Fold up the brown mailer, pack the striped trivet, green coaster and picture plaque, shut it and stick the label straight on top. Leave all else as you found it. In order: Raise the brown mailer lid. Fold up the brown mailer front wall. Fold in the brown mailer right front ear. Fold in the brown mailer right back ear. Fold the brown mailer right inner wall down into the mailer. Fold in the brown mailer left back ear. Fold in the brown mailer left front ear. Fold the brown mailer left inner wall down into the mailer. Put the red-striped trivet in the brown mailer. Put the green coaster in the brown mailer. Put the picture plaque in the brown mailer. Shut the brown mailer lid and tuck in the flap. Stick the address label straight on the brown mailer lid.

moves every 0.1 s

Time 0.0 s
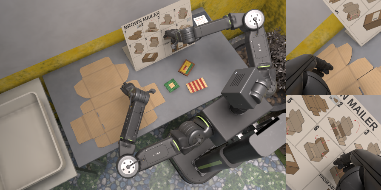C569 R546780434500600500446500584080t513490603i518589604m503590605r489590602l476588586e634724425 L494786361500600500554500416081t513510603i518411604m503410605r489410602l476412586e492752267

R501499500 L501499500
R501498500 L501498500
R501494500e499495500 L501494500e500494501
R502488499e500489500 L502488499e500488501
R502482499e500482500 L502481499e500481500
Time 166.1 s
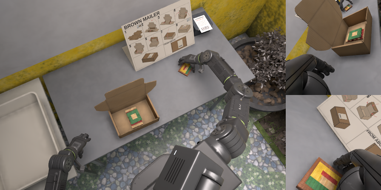C569 R574816414495600493416500555080t513489603i518589604m504590606r489590602l477587586e614744340 L439781291500600500466500406079t513507604i517417606m503414606r490414602l477418589e429729196

Rt500516502i500489501m500489500r500488500l500491504
Rt500515501i500487501m500489500r500488500l500490504
Rt500509500i500489500m500489500r500488500l500495502
Rt500498500i500501500m500501500r500495500l499499500
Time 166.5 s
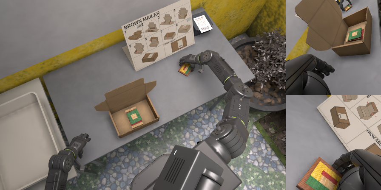C569 R574816414495600493416500555062t513502605i518576606m504577606r489576602l478574592e614744340 L439781291500600500466500406079t513507604i517417606m503414606r490414602l477418589e429729196

Rt500507500i500499500m500501499r500499500l499502499
Rt500517500i500496501m500499500
Rt500521499i500491501m500496500r500497500
Rt500517499i500490500
Rt500518499i500487500m500494500l499501500
hold
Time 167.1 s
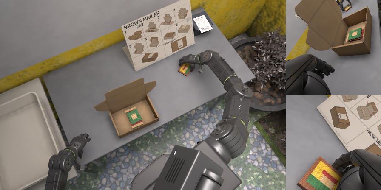C569 R574816414495600493416500555060t514505605i518577606m503578605r489577602l477573592e614744340 L439781291500600500466500406079t513507604i517417606m503414606r490414602l477418589e429729196

hold
Ri499489500
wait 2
R499484498e510489502
R497468496500499500500
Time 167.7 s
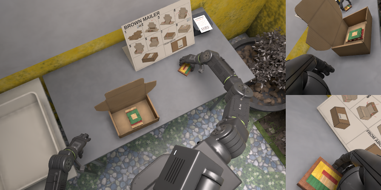C569 R574814414495600493416500555060t514505605i517577605m503577605r489577602l477574592e615743340 L439781291500600500466500406079t513507604i517417606m503414606r490414602l477418589e429729196

R491455489500497500500
R483450479500494500500
R477453468500490501500
R475459458499487501500
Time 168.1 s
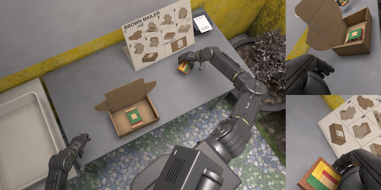C569 R569798408496600493413500549060t514505605i517577605m503577605r489577602l477574592e625732339 L439781291500600500466500406079t513507604i517417606m503414606r490414602l477418589e429729196

R475469449499485501500
R476479442499483500500
R478487438499481500500
R478493437499480500500
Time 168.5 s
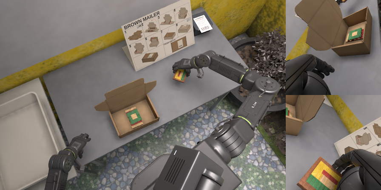C569 R560790389498600493405500531060t514505605i517577605m503577605r489577602l477574592e633722337 L439781291500600500466500406079t513507604i517417606m503414606r490414602l477418589e429729196

R474496439499480501500t499519498i500489500r501496500
R469498441499481501500
R463498445499481501500
R458498449499482500500e484526505
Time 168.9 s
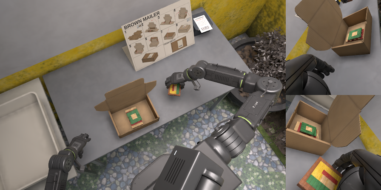C569 R549789368500600492400500508060t513504605i517577605m503577605r489577602l477574592e633722337 L439781291500600500466500406079t513507604i517417606m503414606r490414602l477418589e429729196

R453499454499483500500
R449499459499484500500
R446500463500484501500
R443499466500485501500
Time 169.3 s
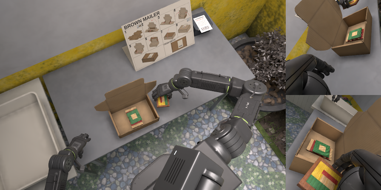C569 R531789353502600491401500487060t513504605i517577605m503577605r490577602l477574592e623736339 L439781291500600500466500406079t513507604i517417606m503414606r490414602l477418589e429729196

R442499468500485501500
R442500469500486500500
R442500470500486500500
R444502471500487501500
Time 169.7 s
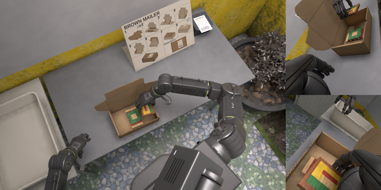C569 R510790343504600491405501469060t513504605i517577605m503577605r490577602l477574592e603748342 L439781291500600500466500406079t513507604i517417606m503414606r490414602l477418589e429729196

R454514476500489501500
R467528482501492501500
R482539490
R494542496
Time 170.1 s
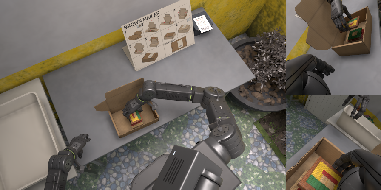C569 R496798336504600492409501459060t513504605i517577605m503577605r490577602l477574592e588755341 L439781291500600500466500406079t513507604i517417606m503414606r490414602l477418589e429729196

R500538499500500501500
R502530500
R502517500
hold
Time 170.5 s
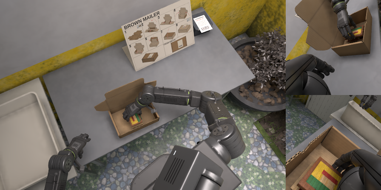C569 R495809336504600492409500458060t513504605i517577605m503577605r490577602l477574592e586758337 L439781291500600500466500406079t513507604i517417606m503414606r490414602l477418589e429729196

hold
hold
hold
R501500500
R501501500 L500501507499501496500t500495500i500500499m500504499r500504500l499501500
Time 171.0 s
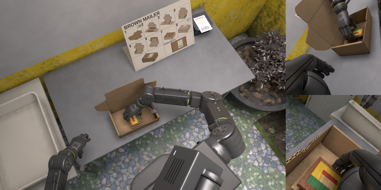C569 R496810336504600492409500459060t513504605i517577605m503577605r490577602l477574592e587759337 L439781291500600500466500406079t513507604i517417606m503414606r490414602l477418589e429729196

R501503500 L499503520498502490500i500500499
R501504500 L497504532497503484500i500500499m500504500
L496505539496503480500i500498499
L494504541497501480500i500497498r500501500l500497499
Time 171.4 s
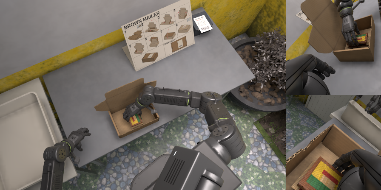C569 R495810336503600492409500459060t513504605i517577605m503577605r490577602l477574592e586759337 L438782300517598496464503407069t513502604i517421607m503419605r490418602l477421590e429736208

L491503542497498480500i500495498
L488502541498494481500t500496501m500501500
Rt501519499i500489501r499496500 L487502540498491481500t500501500i501497498m501500500
L485501538498489483500t500501500i501499499m500499500
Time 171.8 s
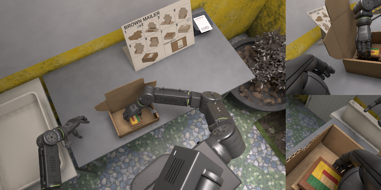C569 R495810336503600492409500459060t513504605i518577605m503577605r490577602l477574592e586759337 L435783315542591494470508405068t513500605i517420607m503420605r490419602l477419589e431741226

L485501537498488484500i500499499m500499500
L487501537498487484500i500498498
L490501538498486484500
L497502539498485485500
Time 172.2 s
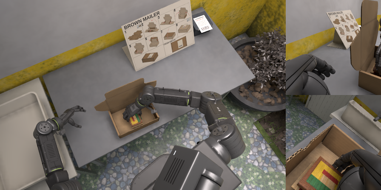C569 R495810336503600492409500458060t514504605i518577606m503577605r489576602l477574592e586759337 L431783327559581498484510402069t513502605i517421607m503419605r490419602l477418589e436742243

L506503541498485486500
L515503540499486488500
L523504536500488490500
L528503529500490493500
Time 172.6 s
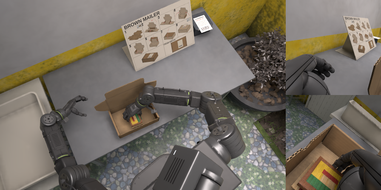C569 R495810336503600492409500458060t514504605i518577606m503577605r489576602l477574592e586759337 L435784343573568509504509400070t513502605i518419605m503419605r490419602l477418589e442742256

L530502522500493495500
L531501515500495497500e504512494
L531500509e502511491
L525500504e501509491
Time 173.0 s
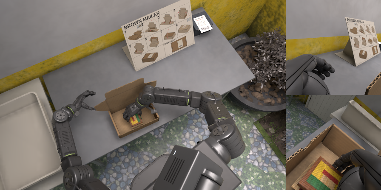C569 R495810336503600492409500458060t514504605i518577606m503577605r489576602l477574592e587759337 L446785350575564514511508401070t513502605i518419605m503419605r490419602l477418589e444746255

L515500501e501505496
Le501501500
hold
hold
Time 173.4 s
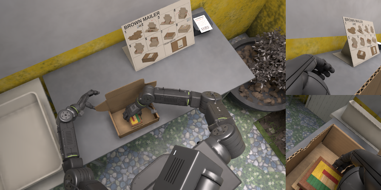C569 R495810336503600492409500458060t514504605i518577606m503577605r489576602l477574592e586759337 L450785351575564514511508401070t513502605i518419605m503419605r490419602l477418589e444747253

hold
R501504499
R501505499
hold
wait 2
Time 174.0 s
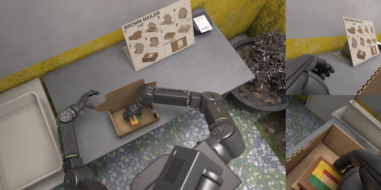C569 R495811336503600492409500458060t514504605i518577606m503577605r489576602l477574592e586759337 L450785351575564514511508401070t513502605i518419605m503419605r490419602l477418589e445747253

Rt500520499m500496499r501495501 L508500483t500495500i500506500m500505500r500504500l500504502
L516500468
L525501463t500496500i500506500m500505500r500504500l500504502
Rt499520499r500497500 L529501470t501496500i500506500m500505500r500505500l500504501
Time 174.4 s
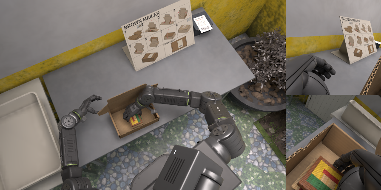C569 R495811336503600492409500458060t514504605i518576606m503577605r489576602l477574592e586759337 L454785343575565514512509401057t511494605i518425605m503424605r490423602l477422591e442751242

L532502481t501497500i500506500m500505500l500505501
L533501491t502497500i500506500m500505500r500505500l500505500
L531501498t503497500i500505500m500505500r500505500l500502499
L527500503t504496500i500505500m500505500r500505500
